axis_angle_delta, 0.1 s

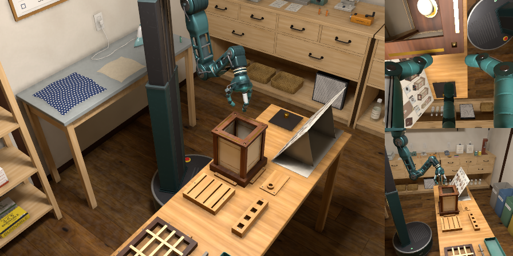R 346 -226 284, 3 -2 -100, -49 87 -3, 58, tips 0 -38 153, 32 19 152, -32 18 153. Base. Camera 569 -1746 1407, -23 74 -63, 97 25 -5

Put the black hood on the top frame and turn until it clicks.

position: 3.5 4.7 -0.9; rotation: 0.02 0.06 1.00 9.4; gripper: 5.8; thumb: 0.0 0.0 0.0; index: 0.0 0.0 0.0; middle: 0.0 0.0 0.0
base: 0.0 0.0 0.0
